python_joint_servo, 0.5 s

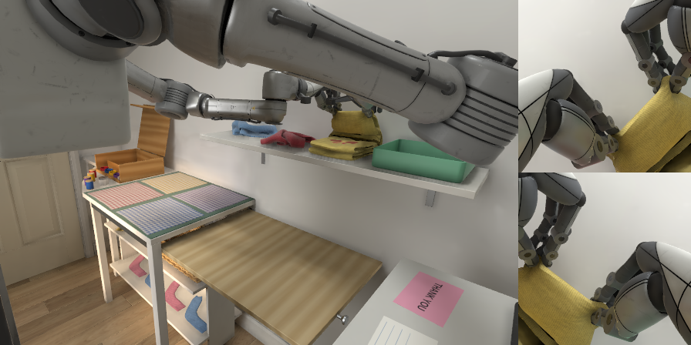R joints 48 54 -37 98 -162 33 -134, 793 -187 1232, 71 16 -69, 64 28 72, 0, tips 17 39 134, 27 54 136, 6 54 137, -11 51 131. L joints 62 22 -66 87 -17 -59 80, 788 -80 1230, 71 -12 -69, -65 23 -72, 0, tips 17 -39 134, 25 -53 135, 7 -53 136, -11 -51 131. Torso joints 906. Base. Camera -69 -563 1299, 70 66 -29, 69 -72 2
right.servo_j([0.838, 0.940, -0.644, 1.714, -2.822, 0.575, -2.338])
right.gripper.move(0.000)
right.move_thumb(0.017, 0.039, 0.134)
right.move_index(0.027, 0.054, 0.136)
right.move_middle(0.006, 0.054, 0.137)
right.move_ring(-0.011, 0.051, 0.131)
left.servo_j([1.077, 0.383, -1.159, 1.517, -0.304, -1.030, 1.398])
left.gripper.move(0.000)
left.move_thumb(0.017, -0.039, 0.134)
left.move_index(0.025, -0.053, 0.135)
left.move_middle(0.007, -0.053, 0.136)
left.move_ring(-0.011, -0.051, 0.131)
torso.move(0.906)
base.move(0.000, 0.000, 0.000)

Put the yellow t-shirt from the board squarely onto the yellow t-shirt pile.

right.servo_j([0.780, 0.973, -0.634, 1.808, -2.815, 0.620, -2.320])
right.move_thumb(0.021, 0.076, 0.114)
right.move_index(0.018, 0.029, 0.123)
right.move_middle(0.005, 0.039, 0.128)
left.servo_j([1.029, 0.387, -1.165, 1.613, -0.297, -1.106, 1.368])
left.move_thumb(0.021, -0.077, 0.114)
left.move_index(0.018, -0.030, 0.123)
left.move_middle(0.005, -0.040, 0.128)
left.move_ring(-0.011, -0.051, 0.132)
